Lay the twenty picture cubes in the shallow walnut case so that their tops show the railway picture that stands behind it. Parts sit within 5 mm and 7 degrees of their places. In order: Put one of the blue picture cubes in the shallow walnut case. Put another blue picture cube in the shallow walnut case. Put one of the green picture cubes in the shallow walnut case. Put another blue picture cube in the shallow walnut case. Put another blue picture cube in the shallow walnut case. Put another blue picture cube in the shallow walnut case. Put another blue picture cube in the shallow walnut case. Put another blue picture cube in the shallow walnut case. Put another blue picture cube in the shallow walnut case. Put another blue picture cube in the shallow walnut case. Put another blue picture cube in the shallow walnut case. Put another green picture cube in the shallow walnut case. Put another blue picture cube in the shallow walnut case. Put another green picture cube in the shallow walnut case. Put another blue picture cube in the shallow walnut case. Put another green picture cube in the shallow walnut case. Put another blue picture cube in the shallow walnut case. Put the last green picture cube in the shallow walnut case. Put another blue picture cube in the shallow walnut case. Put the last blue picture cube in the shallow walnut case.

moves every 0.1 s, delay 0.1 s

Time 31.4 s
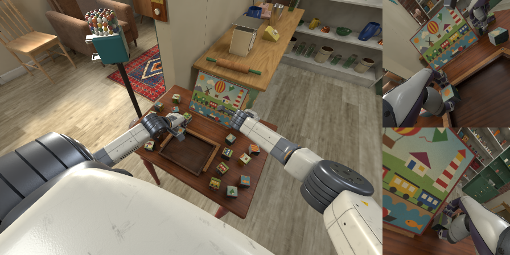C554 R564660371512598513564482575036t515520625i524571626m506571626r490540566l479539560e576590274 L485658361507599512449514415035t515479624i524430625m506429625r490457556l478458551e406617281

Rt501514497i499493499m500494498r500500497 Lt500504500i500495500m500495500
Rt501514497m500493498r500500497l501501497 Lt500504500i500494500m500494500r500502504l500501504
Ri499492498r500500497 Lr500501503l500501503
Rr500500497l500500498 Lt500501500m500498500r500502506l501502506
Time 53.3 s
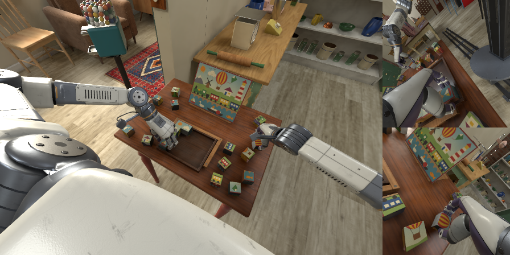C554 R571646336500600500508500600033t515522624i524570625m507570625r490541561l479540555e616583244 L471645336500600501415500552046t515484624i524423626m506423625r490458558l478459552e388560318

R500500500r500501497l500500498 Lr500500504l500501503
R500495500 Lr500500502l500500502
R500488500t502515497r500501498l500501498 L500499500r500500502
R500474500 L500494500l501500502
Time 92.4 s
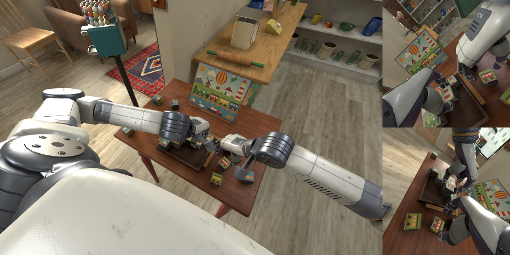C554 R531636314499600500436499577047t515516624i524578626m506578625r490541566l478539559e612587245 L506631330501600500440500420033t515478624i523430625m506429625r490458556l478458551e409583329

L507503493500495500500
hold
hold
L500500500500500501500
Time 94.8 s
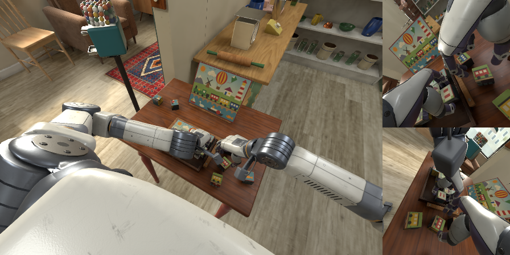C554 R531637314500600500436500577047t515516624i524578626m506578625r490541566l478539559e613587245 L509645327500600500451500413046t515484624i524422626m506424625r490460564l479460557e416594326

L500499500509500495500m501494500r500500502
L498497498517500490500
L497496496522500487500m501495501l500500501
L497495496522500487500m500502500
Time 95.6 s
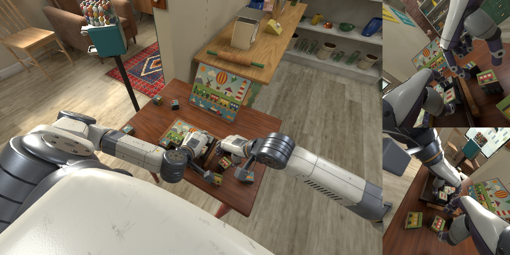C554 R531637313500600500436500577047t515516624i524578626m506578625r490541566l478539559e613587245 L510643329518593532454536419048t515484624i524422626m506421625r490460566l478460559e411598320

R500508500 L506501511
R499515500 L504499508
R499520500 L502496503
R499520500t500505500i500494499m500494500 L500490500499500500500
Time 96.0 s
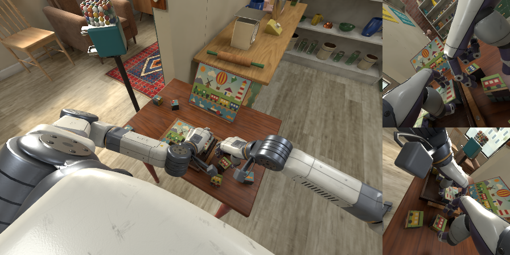C554 R531641314500600500436500577047t515516624i524578626m506578625r490541566l478539559e612588245 L512643333517593531454536419047t515484624i524422626m507422625r490460566l479461560e413597321

R500515500m500490500 L499484498495500503500
R500510499i500495500m500495500 L498480499490501506500
R500505500t500504500i500496500m500496500 L494483501491507505500
Rt500499500i500499500m501500500 L487490504494514502500
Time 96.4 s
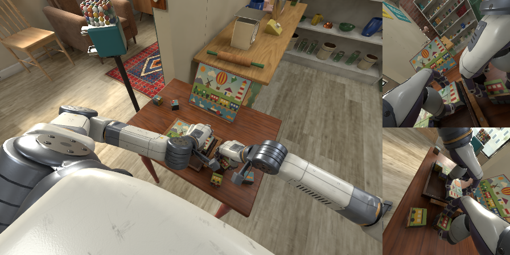C554 R531646313500600500436500577037t515520624i524572625m506571625r490541566l478539559e611591243 L512637333514596524452527417047t515484624i524422626m507422625r490460566l479461560e413595323

Rt501504499m500497499l501500500 L478495507496523500500
Rt501510498i499497499m500495498r500500497l501500498 L471495508496530500500
R500495500t501514497i499495499m500493498 L467494509496535500500
R500489499i499494499r500500497l501500497 L467495508496535501500
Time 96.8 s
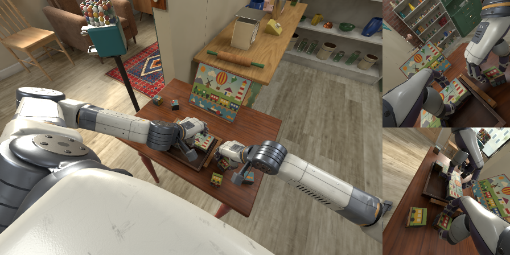C554 R531647313500600500436500577035t515521624i523571625m506570625r490541564l479539558e611592243 L504635334518598514428522434047t515484624i524422626m507422625r490460566l479461560e399578323

R500484500t500513498i500493499m500493498r500500497 L474494508497528500500
R500483500m499492498l500500498 L482496506497520499500
R500483500r500500497l500500498 L487498505498515500500
R500483500l500500498 L487499504498514500500
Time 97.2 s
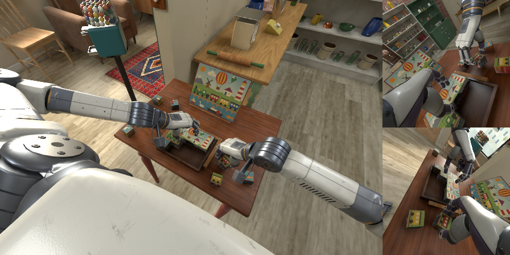C554 R531641313500600500436500577034t515521624i524570625m506570625r490540561l479540555e612590244 L495633337520598503410520461047t515484624i524422626m507422625r490460566l479461560e388559318

R500482500t501514497m500493498r500501497l500501498 L487498504498513500500
R497485502 L488498504498513500500
R493490503500498500500i499495499r500501498l500501498 L488499505499514501500
R489494505500497500500 L488500504499514501500
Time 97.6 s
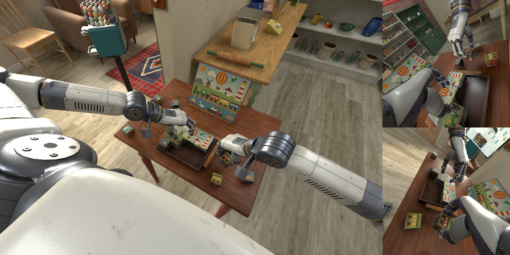C554 R531635314500600500436500577034t515521624i524570625m506569625r490541558l479541553e613587245 L490632338520598498405519477047t515484624i524422626m507422625r490460566l479461560e386555316

R489495506500497500500r499501498 L488499504499515501500
R489495506500497500500 L488498503498515501500
R477492511500493500500i500494499r499501499l500501499 L483498505498520502500
R459489518500488500500e473492538 L476498506497527502500
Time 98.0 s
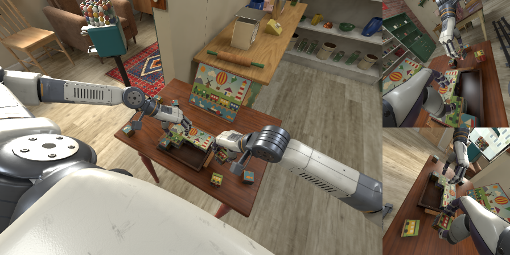C554 R526633316500600500433500574034t515521624i523570625m506570625r490542556l478541551e610586249 L485632339517598493402517495047t515484624i524422626m507422625r490460566l479461560e385554316

R445491525500484500500e461491548 L471498509497534502500
R441497528500484500500 L470499509497536502500e511507514
R448503524500486500500 L470499509498537503500
R460506518501489500500 L470499509499536504500
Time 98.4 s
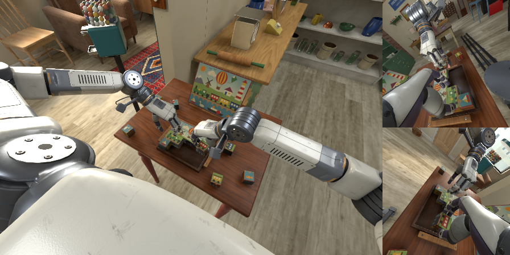C554 R509630324500600499421501561034t515521624i524570625m506570625r490542556l478542551e598583265 L476631342511598485406515531047t515484624i524422626m507422625r490460566l479461560e388555318

R475507511501493500500 L470501508499536505500
R486505507501496500500 L470502508500536506500
R494503504500498500500 L470503508500537506500
R498501501 L469503507501537505500
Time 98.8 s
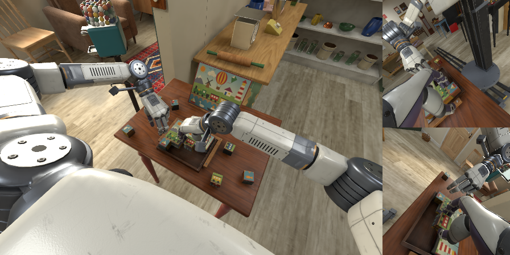C554 R497632329501600500414501552034t515521624i524570625m506570625r490542556l478542551e587584272 L462631345496598482434511574047t515484624i524422626m507422625r490460566l479461560e393559324

L469504507501536505500
L469504507502536505500e513502511
L469505507502536505500e510499509
L469506507503537505500
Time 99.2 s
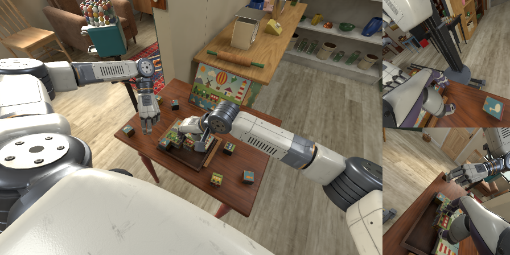C554 R497633329501600500414501551034t515521624i524570625m506570625r490542556l478542551e586584272 L452632348486598487468508595047t515484624i524422626m507422625r490460566l479461560e399561328

L469506507503537504500
L469506506504536504500
L467507506504536504500
L467508506504536503500
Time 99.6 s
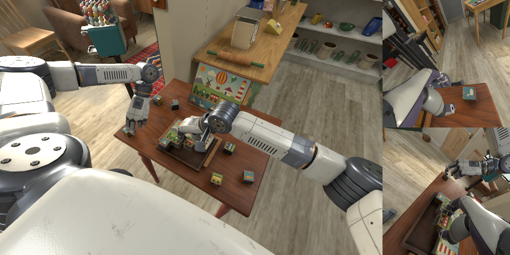C554 R497632329500600500414501551034t515521624i524570625m506570625r490542556l478542551e586584272 L438634351478598501521504598047t515484624i524422626m507422625r490460566l479461560e399560329

L472507506503532502500
L478506504503525502500
L486504503503516501500
L492502502502509501500
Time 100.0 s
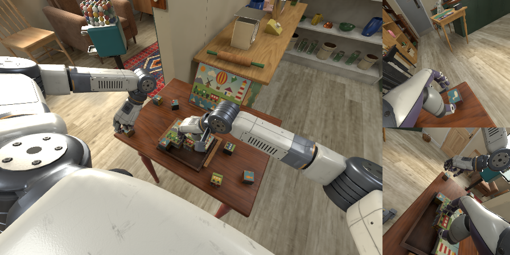C554 R497632329500600500414501551034t515521624i524570625m506570625r490542556l478542551e586584272 L428637354479597514556501583047t515484624i524422626m507422625r490460566l479461560e396559326

L497501501501504500500
hold
L500500500500500500500
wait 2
R500508501500499500500 L500500500
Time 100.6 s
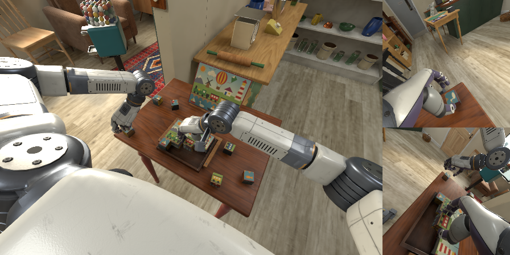C554 R497632329500600500414501551034t515521624i524570625m506570625r490542556l478542551e586584272 L427637354479597516561500579047t515484624i524422626m507422625r490460566l479461560e394558325

R500516501500497501500
R500521502
R501519503 L499502500
R501518503501500500500 L500509499
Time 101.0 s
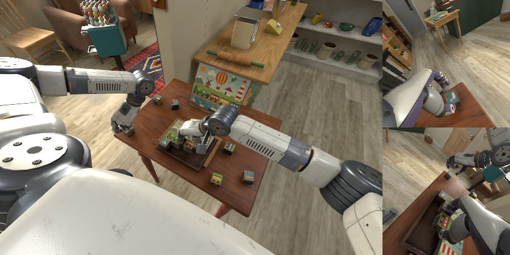C554 R497638330500600500413500549034t515521624i524570625m506570625r490542556l478542551e585586271 L427637354479597516561500579047t515484624i524422626m507422625r490460566l479461560e394558325

R501517502 L500517499500501500500
R501513502 L500521499
R502509502t501510498i499496499m500495498 L500520500t500495500i500506500m500505500
R501505501t500503500i500499500m500498500 L500515500
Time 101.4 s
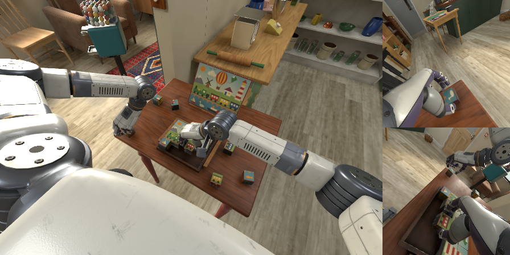C554 R498644331500600500413500549034t515521624i524570625m506570625r490542556l478542551e584589270 L427643354479597516561500579047t515484624i524422626m507422625r490460566l479461560e396560326

Rt500499500i500501500m500501500 L500510500t500495500i500506500m500505500
Rt500497500i500503500m500503500 Lt500496500i500505500m500505500
R500500500500500501500t500495500i500505500m500505500 L500502500t500496500m500505500
R502498499505500509500t500494500i500506500m500507500r500500503l500498504 Lt500496499i500503499m500501499l500500499
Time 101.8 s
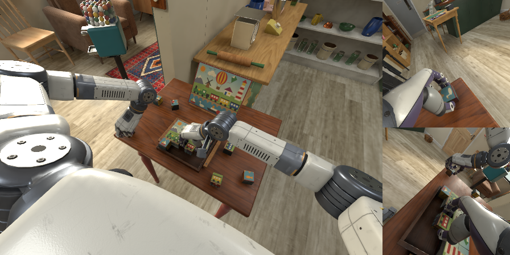C554 R498645331500600500413499549039t515519624i524573625m506572625r490542556l478542551e584590270 L427647354479597516561500579036t515480625i524429626m507429626r490460566l479461560e397562327

R503496498509500517500t500497500m500506500r500499504l500499503 L500500500t500490498i499505499m500503499r500500497l500500498
R505495497513500523500m500506500r500498507l501498505e525523466 L501495500t501485497i499507498m499505498l501500497
R503495497513500523500t500501500m500502500r500500504l501500503 L501488500t501486497r500500497
R497497501509500516500r500500504l500500503 L500474500t501486497i499509498m500507498r500500497l501500497
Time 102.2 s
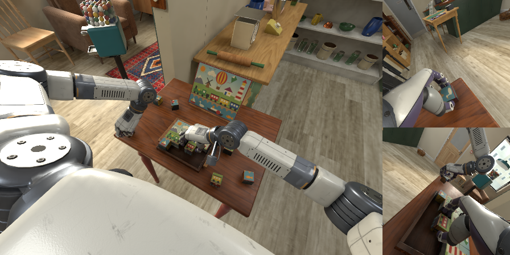C554 R498643331482598510415479548048t515515624i524578625m506578625r490541560l478540555e590595263 L427646354479597516561500579034t515478624i524429626m506429625r491460564l479461558e397562327

R490499506m500499500l500500502 L501465499500499500500
R485500510r500500502 L507469497500493500500r499500497l500500497
R485501509r500500502l501500501 L516482493500486500500r499500497
R489501507l501500501 L529488488499476500500
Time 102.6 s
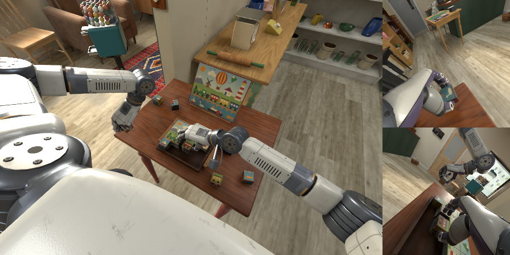C554 R494643333469593518419464546048t515515624i524578625m506578625r490541565l478540558e590600259 L429635353479597515557500582033t515478624i524430625m507429625r490460560l479461554e394558325

R493499505r500499501 L538488484499469500500r500499498l500499498e512502511
R498495502l500499501 L543488482500465500500e513503511
R501490500500500499500 L543490481500464500500e511502509
R502484499497500495500 L542493481500464500500t502485497r500499499l500499499e508503506
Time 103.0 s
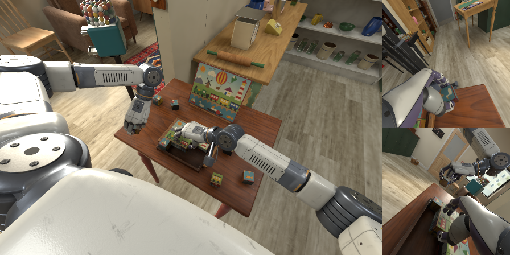C554 R491642334469593517419464546048t515515624i524578625m506578625r490540566l478539559e586600261 L442630347474596506521500598033t515478624i524430625m507429625r490459558l479460552e398559328

R502480498495500490500 L543495481500463500500e505502504
R506481491495499490500 L542498482500463499500e502503501
R514486482496498492500 L542500482500463499500r500499499l500499499e499501499
R525488470496497493500 L542502481500464499500
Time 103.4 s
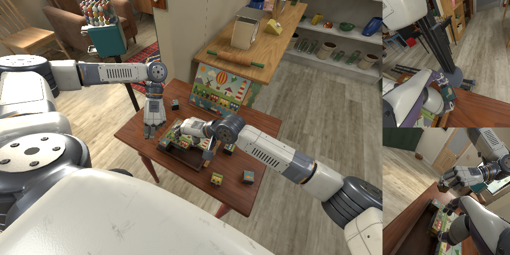C554 R494635332479597512415475547048t515516624i524578625m506578625r490540566l478539560e588594265 L458629339474596493474500597033t515478624i524430625m507430625r490458557l478459551e401560330

R533488460496496493500 L543504480500464499500
R538493454496495492500 L542507480500463499500
R538499452495494491500 L540508481500464499500
R537506453495494491500e533486476 L533508484500470499500
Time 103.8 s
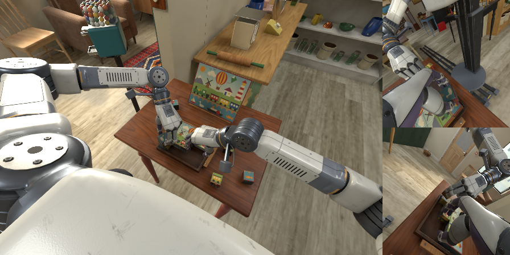C554 R506632317488599507411486543048t515516624i524578625m506578625r490540566l478539560e600589259 L475631331480596482433500574033t515478624i524430625m507430625r490458556l478458551e400561329

R536511455495494491500 L525507489500477499500
R531513463496495493500 L516506493500485499500
R522512472497496495500 L509503496501492499500
R513509483498498497500
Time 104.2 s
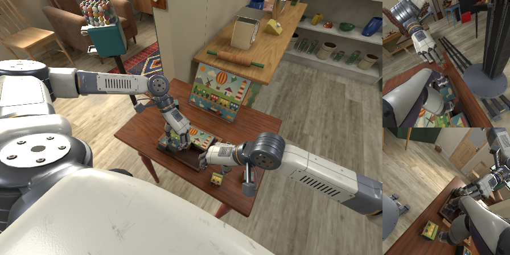C554 R519635301498600502407497537048t515516624i524578625m506578625r490540566l478539560e611585250 L484633327486596477415500553033t515478624i524430625m507430625r490458556l478458551e399562328

R507506491499499498500
L500501500500500500500
R501501499 L500501500
hold
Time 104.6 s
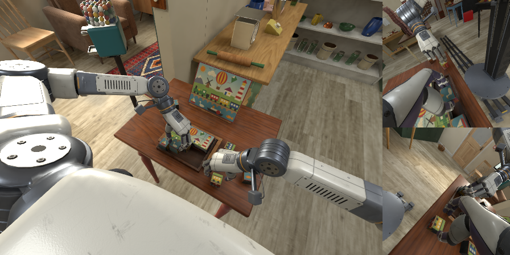C554 R522637298500600501407500536048t515516624i524578625m506578625r490540566l478539560e614584246 L484633327487597478414500551033t515478624i524430625m507430625r490458556l478458551e398562328

hold
hold
L500508500
L500517499
L502521501
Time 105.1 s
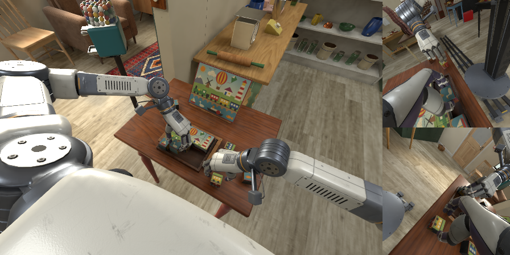C554 R522637298500600500407500536048t515516624i524578625m506578625r490540566l478539560e614584246 L484635327487597478414500551033t515478624i524430625m507430625r490458556l478458551e399562328

L503519504
L502518504e508505505
L501517502
L500513501
